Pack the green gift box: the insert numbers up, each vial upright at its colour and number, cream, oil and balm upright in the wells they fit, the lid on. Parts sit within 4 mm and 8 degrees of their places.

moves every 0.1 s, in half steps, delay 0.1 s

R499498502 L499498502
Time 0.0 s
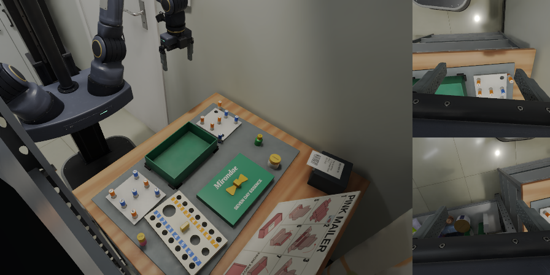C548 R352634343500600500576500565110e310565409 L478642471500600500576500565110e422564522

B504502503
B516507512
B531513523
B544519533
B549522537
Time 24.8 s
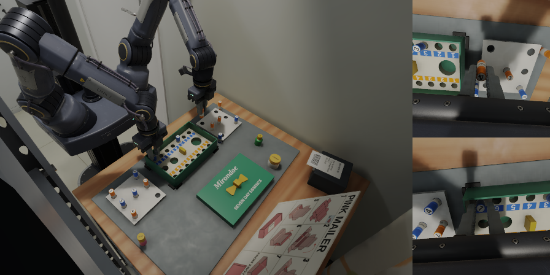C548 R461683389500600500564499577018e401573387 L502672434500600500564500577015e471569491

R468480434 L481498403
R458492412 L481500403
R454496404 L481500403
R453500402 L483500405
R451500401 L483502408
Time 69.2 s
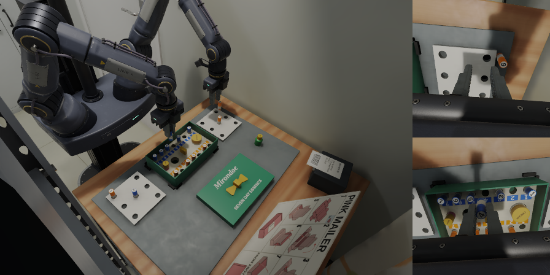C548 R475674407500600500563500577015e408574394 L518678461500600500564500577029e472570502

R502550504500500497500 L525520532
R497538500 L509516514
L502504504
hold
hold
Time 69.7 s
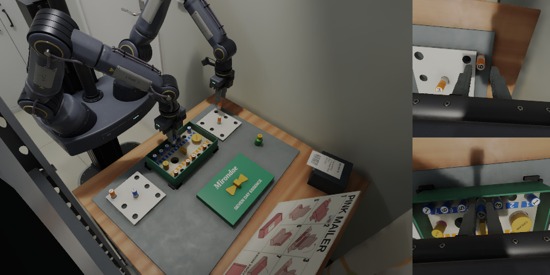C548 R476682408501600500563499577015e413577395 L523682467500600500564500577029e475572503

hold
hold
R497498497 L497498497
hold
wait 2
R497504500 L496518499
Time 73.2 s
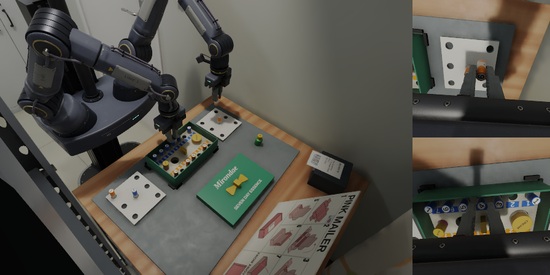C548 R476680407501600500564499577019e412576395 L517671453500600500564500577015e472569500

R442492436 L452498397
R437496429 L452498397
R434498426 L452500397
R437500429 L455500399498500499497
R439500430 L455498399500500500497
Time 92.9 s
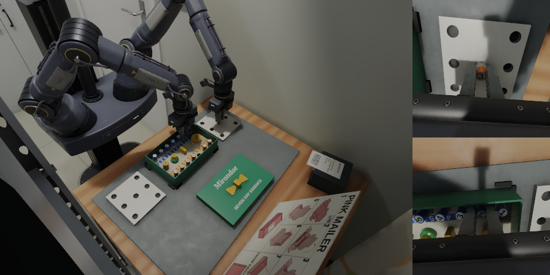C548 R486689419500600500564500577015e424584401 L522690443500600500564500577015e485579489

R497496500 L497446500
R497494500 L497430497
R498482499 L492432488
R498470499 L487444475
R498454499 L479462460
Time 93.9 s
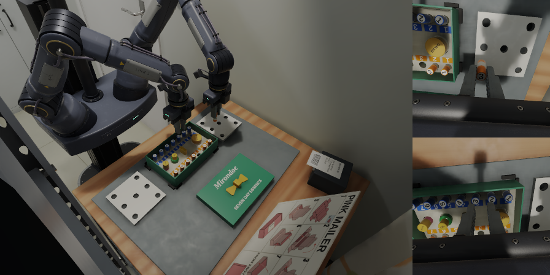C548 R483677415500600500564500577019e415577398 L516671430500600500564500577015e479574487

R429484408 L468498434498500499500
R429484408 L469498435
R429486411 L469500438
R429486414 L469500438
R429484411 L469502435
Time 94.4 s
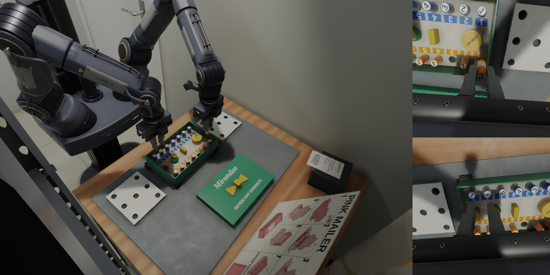C548 R464673390500600500564499577019e398571387 L508671411500600500564500577015e479577475

R431484412 L471504439
R431486412 L476514452
R432486414 L482526469
R443488428 L491544486
R458490447 L497552497
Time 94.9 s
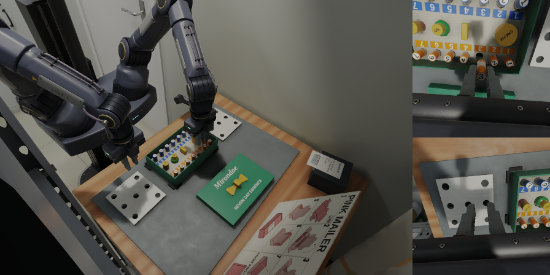C548 R447670368500600500564499577019e381568382 L501674398500600500564500577015e479581464

R477494475 L500536503
hold
R499498502
hold
hold
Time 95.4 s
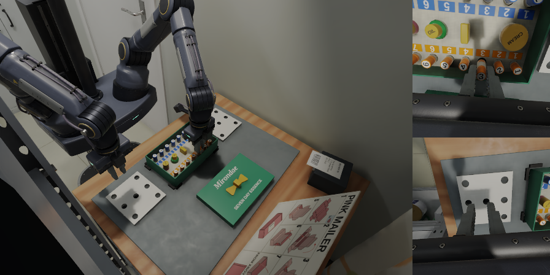C548 R440668358500600500564500577019e377568381 L501682396500600500564500577015e480584461

hold
R500500503 L500498503
R502500504
hold
L500498503
hold
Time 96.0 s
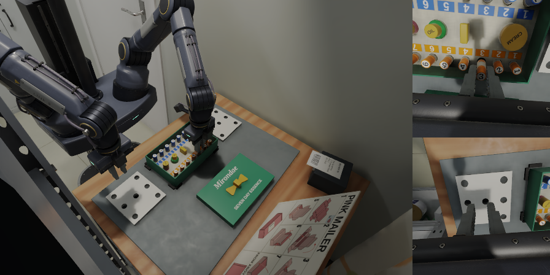C548 R441668359500600500564500577019e378568381 L501682397500600500564500577015e480584462

hold
L499504502
L499508502
L499512502
L499516502
L499524502
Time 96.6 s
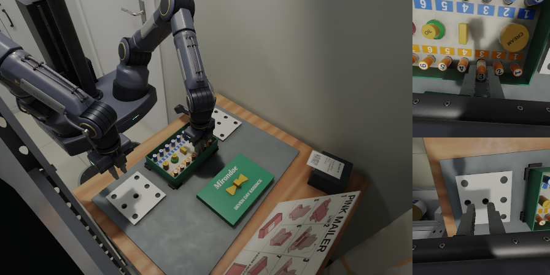C548 R441668359500600500564500577019e378568381 L501684397500600500564500577015e481584461

L499530502
L499520502
hold
hold
hold
L499498502500500500510
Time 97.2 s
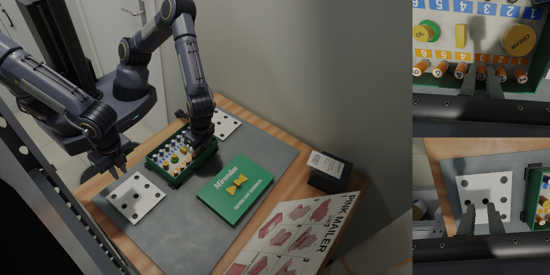C548 R441668359500600500564500577019e378568381 L501689397500600500564500577015e482586459

L499498502500500500504
hold
hold
hold
hold
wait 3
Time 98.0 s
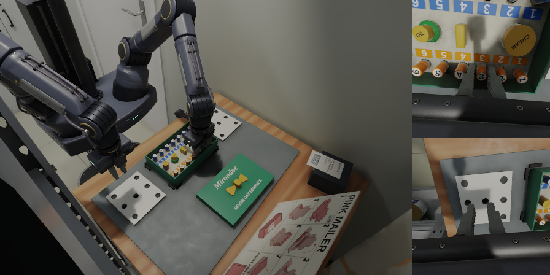C548 R441668359500600500564500577019e378568381 L501689397500600500564500577019e482586459

L499496502
L499488502
L499476502
L500462500
L500448500
L513452488498502499518
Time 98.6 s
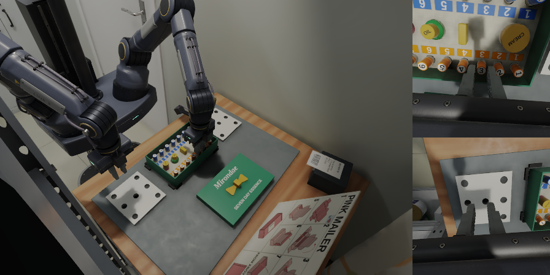C548 R441668359500600500564500577019e378568381 L501683397500600500564500577019e481585461

L536470465497502495500
L557490444494502492500
L568498435492502491500
L572498433492502491500
L572498430492502491500
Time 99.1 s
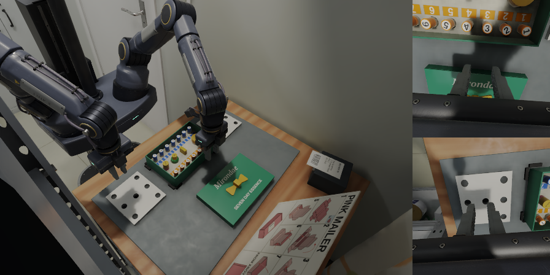C548 R441668359500600500564500577019e378568381 L512678386505600496565500576033e482589456

L573500429492502491500
L572502430491502489500
L561506439489502491500
L545514455489502491500
L527514476494502492500
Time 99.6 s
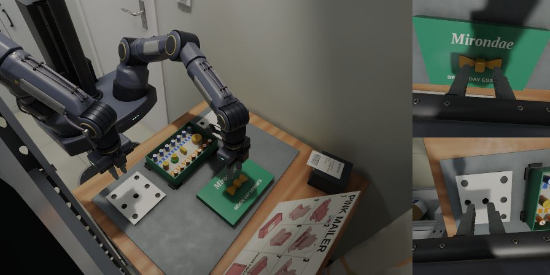C548 R441668359500600500564500577019e377568381 L532679367513598488566500575037e485607442

L511506491497502495500
hold
hold
hold
L499520502
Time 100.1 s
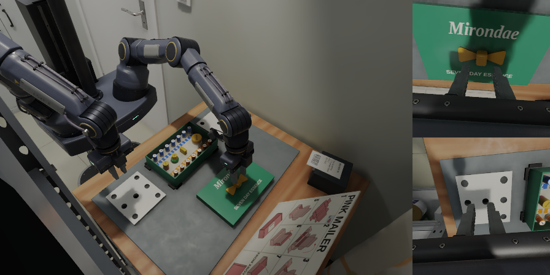C548 R441668359500600500564500577019e377568381 L534680365516598486567500574037e485611440

L497542503
L499546504499498502500
L500530503
L499516502500500500500
hold
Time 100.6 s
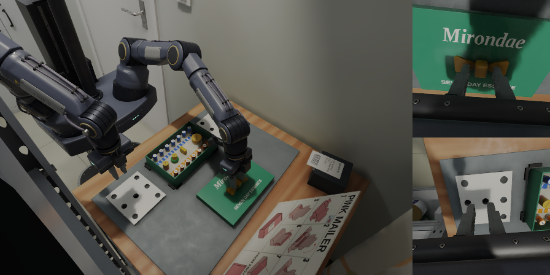C548 R441668359500600500564500577019e377568381 L534688365515598486567500575037e487614440

hold
L500498503500500500479
hold
hold
hold
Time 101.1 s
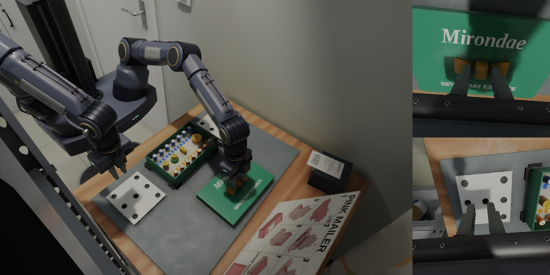C548 R441668359500600500564500577019e377568381 L534689365515598486567500574025e486614439

hold
hold
L499498502500500500496
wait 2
L497486503
L497474503
L499456502
L499442502
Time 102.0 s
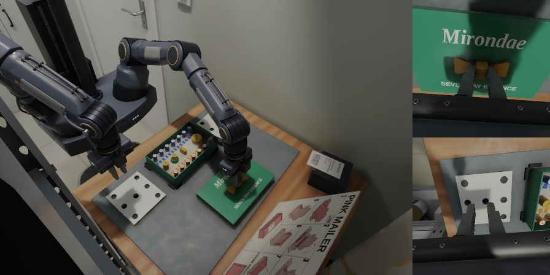C548 R441668359500600500564500577019e377568381 L534688365515598486567500574019e486613439

L499436502
L497444503498498499500
L496464505500484500500
L496474507500468500500
L492486509499462502500e494496498
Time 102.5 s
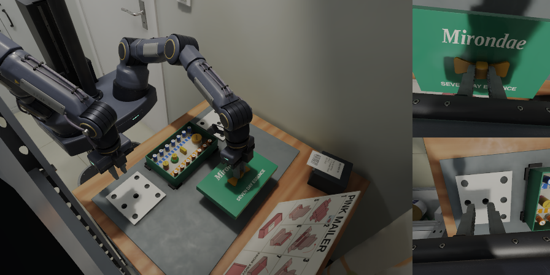C548 R441668359500600500564500577019e377568381 L534674365516598487563500577019e484609440

L488486514499462502500e495488503
L483488517500460500500e492482503
L478490518500460500500e486476504
L476494521500460500500e486476504
L477496523500462500500
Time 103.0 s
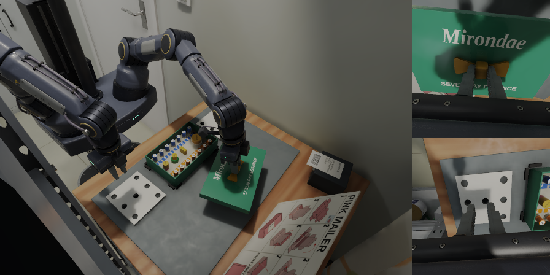C548 R441668359500600500564500577019e377568381 L531671368519598493532501595019e481604441

L475496523499462502500
L476498521500462503500
L476498521502460501500
L474498520500460500500
L474496520500462500500
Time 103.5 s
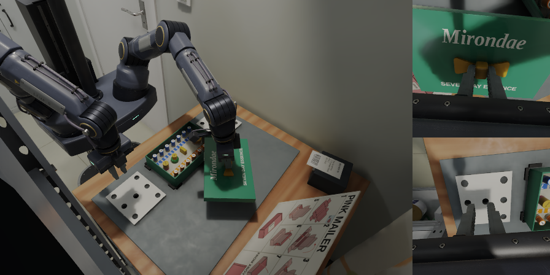C548 R441668359500600500564500577019e377568381 L525671373520598500497501600019e478598442

L476498521499462502500
L476498521499462502500
L476498521500460500500
L473498522502460501500
L476498521502460501500
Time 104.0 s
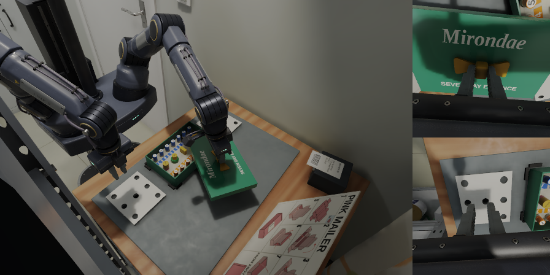C548 R441668359500600500564500577019e377568381 L518671378518598506462501592019e473593442

L474498520499462502500
L473498522500462500500
L473498522500462500500
L474498520500460500500
L476498519500460500500
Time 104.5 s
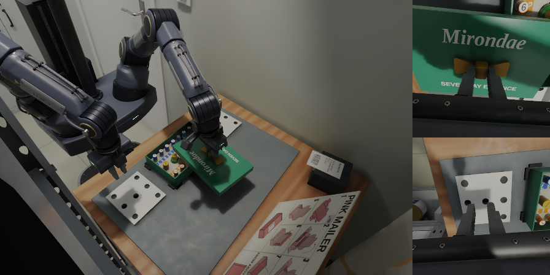C548 R441668359500600500564500577019e377568381 L511671383514598512432501573019e470590443

L474496520499462502500
L474496520499462502500
L474498520500460500500
L474500520502460501500
L474498520502462501500
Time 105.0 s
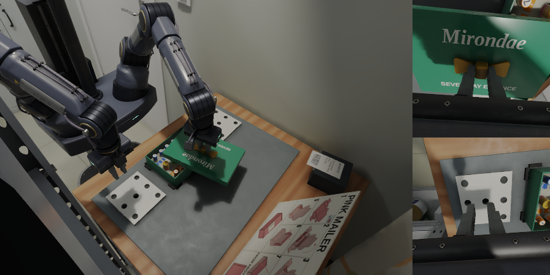C548 R441668359500600500564500577019e377568381 L505671388508598516410500544019e466586444

L474496520499462502500
L474498520499462502500
L473498519500460500500
L473498519500460500500
L473498519500462500500e495488512
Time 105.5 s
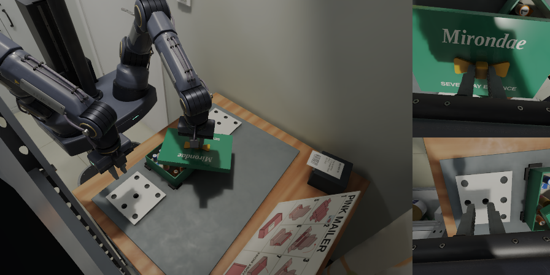C548 R441668359500600500564500577019e377568381 L498671392501598518400500509019e463583446

L474498520500462500500
L474498520499460502500
L474498517500460503500e480488504
L477498517502462501500e467490495
L478500516500462500500e457492489
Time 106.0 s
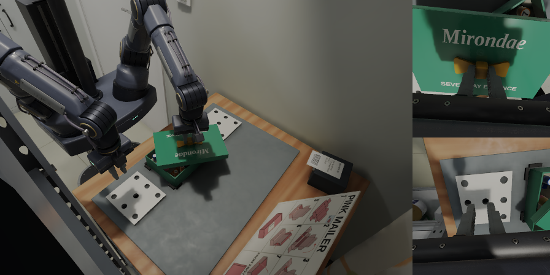C548 R441668359500600500564500577019e378568381 L492671396494598516404499473019e460579449

L480500514500462500500e448496483
L481500513500462500500e436504470
L484502510500462500500e428512461
L488500508500464500500e431520458
L493500505500476500500e457518470
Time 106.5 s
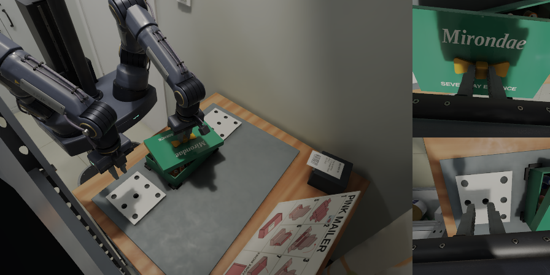C548 R441668359500600500564500577019e377568381 L486671399488598513419498441019e445579443

L497498503e486508488
Le500502497
hold
L500498503
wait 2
L500500503
hold
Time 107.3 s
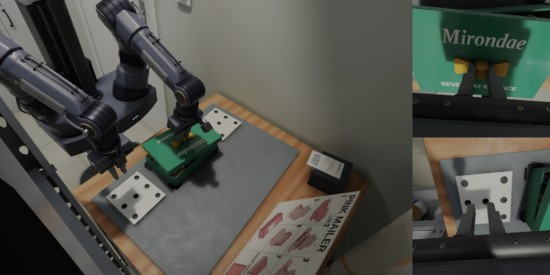C548 R441668359500600500564500577019e378568381 L486671400487598512426498433019e439581439

hold
L500498503
hold
L499498504500490500500e488510487
L496500505499476502500e461530466
L495502503499474502500e455536460
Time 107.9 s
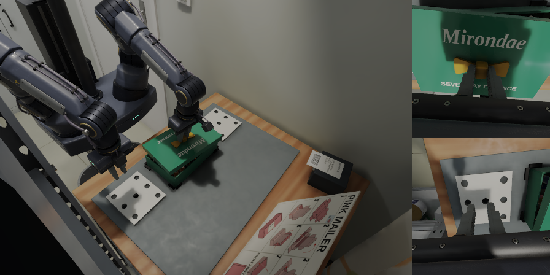C548 R441668359500600500564500577019e377568381 L486672400486598512429498430019e439581439

L497500500500486500500
hold
hold
hold
L499500502498498499500
L499504502
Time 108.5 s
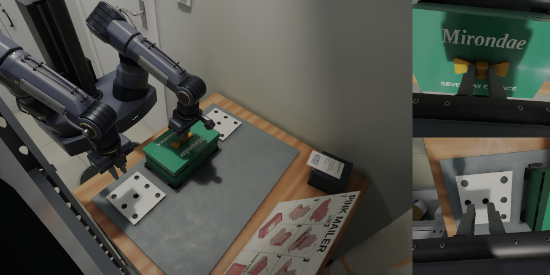C548 R441668359500600500564500577019e378568381 L485672400485598510436498423019e433586434

L500508503e494508492
L500510503e492514488
L500506500e491516486
L500502497e492516488
L500504497
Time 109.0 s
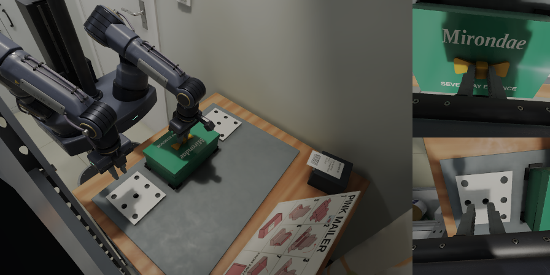C548 R440669359500600500564500577019e378568381 L485674400485598509437498423019e431588432

L500508500
L502510501503500500500
L500508503507500501500
L499504502
hold
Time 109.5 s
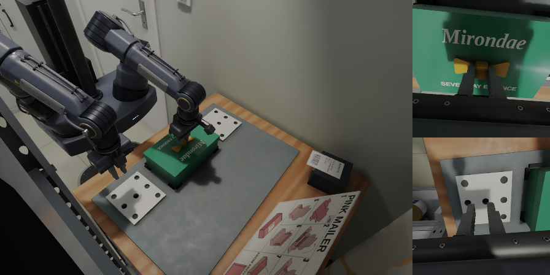C548 R440668359500600500564500577019e377568381 L486676399485598511436499423019e431591429

hold
L500506503
L500514503
L500518503
L500512503
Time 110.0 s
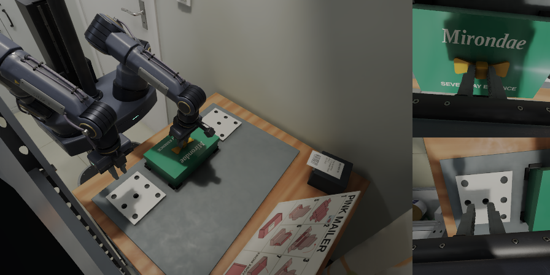C548 R440668359500600500564500577019e377568381 L486679399485598513436500423019e431592429

L499506504
L500502503500500500500
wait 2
R500498503500500500540 L499502502500500500510
R500498503500500500540
R499498502500500500540
R499498502500500500540
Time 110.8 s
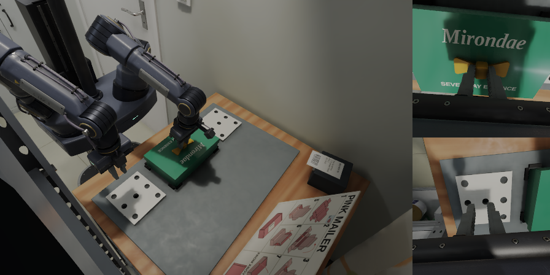C548 R440668359500600500564500577019e378568381 L486680399484598513436500423019e432593428

R499498502500500500540
R500498503498500499540
R500498503498500499540
R500498503500500500530
hold
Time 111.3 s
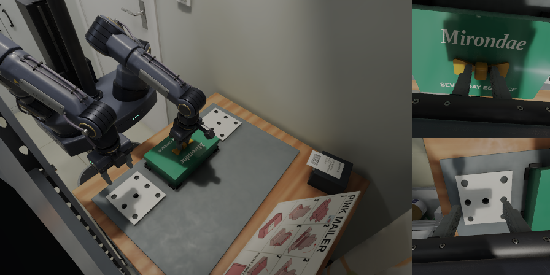C548 R441668359501600500564500577075e377568381 L485680399484598513436500423029e432593428

hold
hold
L500498503
L500494503
L500482503
L500470503
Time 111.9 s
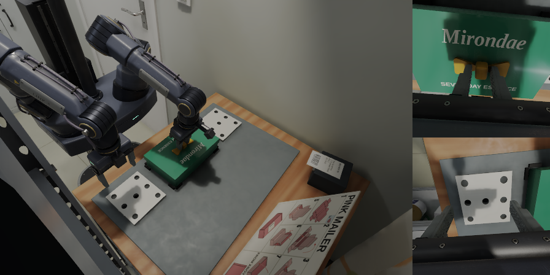C548 R441668359500600500564499577090e377568381 L486679399484598513436500423029e432593428

L499454502
L499440507500500500540
L505428537500500500540e481480518
L510424565500500500540e478472526
L509428572500500500540e485464535
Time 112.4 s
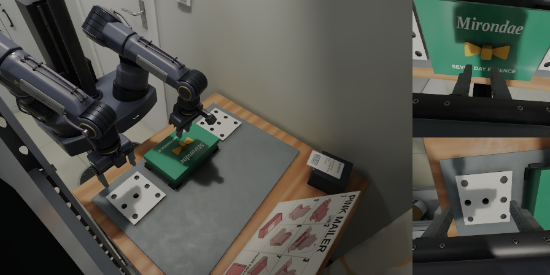C548 R441668359500600500564499577090e377568381 L486665404485598513437500423029e430588432

L510440562500500500540e495464536
L505466537500500500540
L501488514500500500533
hold
hold
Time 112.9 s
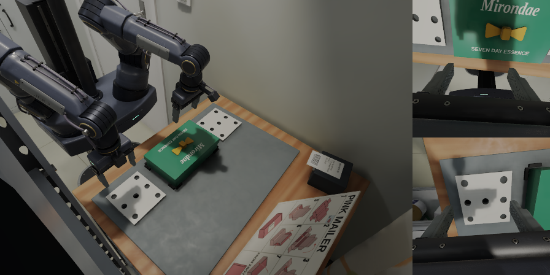C548 R441668359500600500564499577090e377568381 L488655414485598512437500423090e427581439

hold
hold
hold
hold
hold
